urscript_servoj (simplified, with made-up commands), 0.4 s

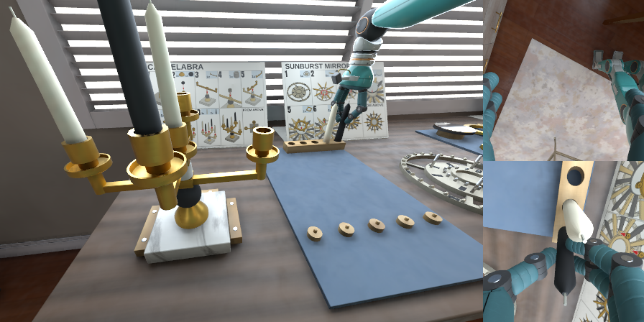R joints 71 85 -77 54 108 -74 -4, 463 -633 113, 0 1 -100, 97 -23 0, 8, tips 0 -14 145, 12 10 146, -12 12 147. L joints 88 137 -54 120 -55 102 -77, 221 468 396, 0 0 -100, 0 -100 0, 126, tips 0 75 145, 12 -74 147, -12 -74 147. Torso joints 465. Base. Head -34 30. Camera 182 -51 278, 72 -48 -50, -56 -83 0
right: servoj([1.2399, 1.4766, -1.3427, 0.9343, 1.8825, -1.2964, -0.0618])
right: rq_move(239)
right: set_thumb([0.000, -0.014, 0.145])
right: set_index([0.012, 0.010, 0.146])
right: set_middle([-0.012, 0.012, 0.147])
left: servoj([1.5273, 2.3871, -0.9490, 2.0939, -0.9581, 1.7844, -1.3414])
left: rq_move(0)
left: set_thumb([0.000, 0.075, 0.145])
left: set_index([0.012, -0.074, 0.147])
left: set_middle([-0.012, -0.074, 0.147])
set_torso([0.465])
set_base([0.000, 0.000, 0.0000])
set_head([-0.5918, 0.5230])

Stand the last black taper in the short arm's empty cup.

right: servoj([1.2844, 1.5116, -1.3217, 0.9558, 1.8630, -1.3604, -0.0677])
right: rq_move(255)
right: set_thumb([0.000, -0.004, 0.141])
right: set_index([0.012, 0.003, 0.143])
right: set_middle([-0.012, 0.002, 0.143])
set_base([0.000, 0.000, 0.0001])
